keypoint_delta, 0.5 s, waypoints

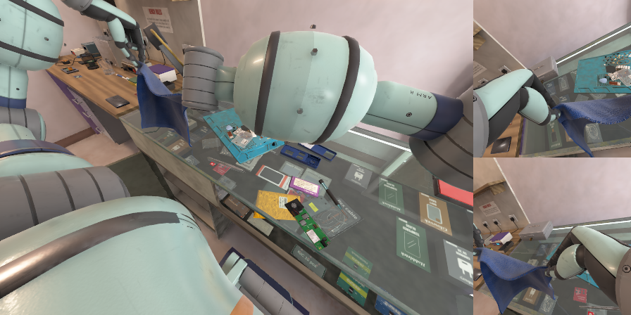R -125 188 397, -66 60 44, 55 0 83, 0, tips 15 38 126, 17 51 125, 6 45 63, -10 43 56. L -280 131 505, 2 100 -1, -41 0 -91, 0, tips 17 -38 124, 16 -55 125, 6 -45 63, -10 -44 55. Camera 416, -1 72 69, 100 1 0

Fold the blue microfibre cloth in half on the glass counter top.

R476451498509524469510524479t502519493i503483493m500501499r500500499 L470535498490500504498501500t499487495i502512496m500500500r500501500
